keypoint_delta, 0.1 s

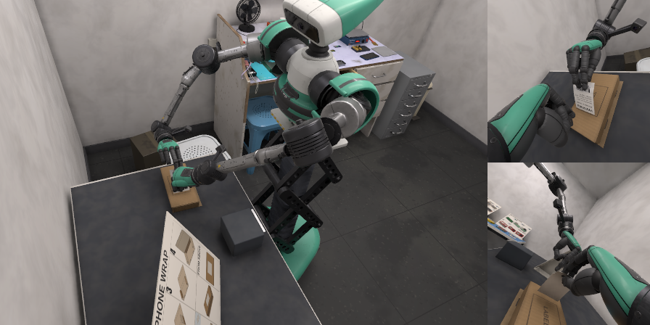R -163 884 856, 31 58 -76, 20 -82 -54, 0, tips 15 42 123, 24 53 126, 7 54 124, -10 43 56, -22 42 51. L -129 888 782, -5 98 19, 94 11 -32, 0, tips 21 -44 80, 18 -48 124, 6 -43 74, -10 -40 66, -22 -39 59. Base. Camera 995, 6 69 72, 100 -9 0

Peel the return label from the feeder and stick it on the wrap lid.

R498507504t502509497i498494497m499494496r500500500l500500500 L500500500t500500501i499500500m500500500r500500501l500500501 B500500500
